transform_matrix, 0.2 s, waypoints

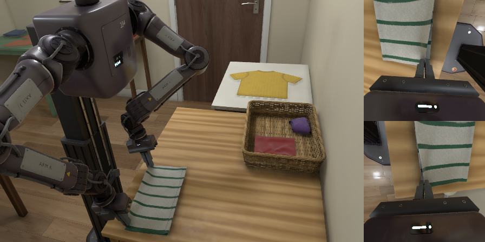R 195 -280 26, 25 17 -95, 96 11 27, 2. L 164 1 26, 27 -11 -95, -96 -11 -26, 3. Base. Camera 621 -813 820, -29 79 -54, 95 30 -8
right matrix: -0.147 0.958 0.246 0.195 0.980 0.107 0.167 -0.280 0.133 0.265 -0.955 0.026; gripper: 0.002
left matrix: 0.072 -0.959 0.275 0.164 -0.988 -0.106 -0.114 0.001 0.138 -0.263 -0.955 0.026; gripper: 0.003
base: 0.000 0.000 0.000

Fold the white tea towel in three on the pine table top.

right matrix: -0.145 0.960 0.238 0.195 0.981 0.109 0.158 -0.279 0.126 0.257 -0.958 0.025; gripper: 0.022
left matrix: 0.075 -0.961 0.267 0.162 -0.988 -0.108 -0.111 0.001 0.136 -0.256 -0.957 0.024; gripper: 0.022
